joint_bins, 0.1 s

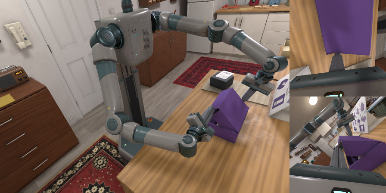R joints 30 28 -28 75 126 -74 -35, 617 -86 948, 0 100 0, 60 0 -80, 2. L joints 85 4 -115 35 116 -88 -63, 717 125 884, -31 0 -95, -95 0 31, 0. Torso joints 765. Base. Camera 780 -709 1488, -57 58 -58, 77 62 -13

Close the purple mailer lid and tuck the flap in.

128 127 129 126 127 126 121 2 128 128 128 128 128 128 128 0 128 128 128 128
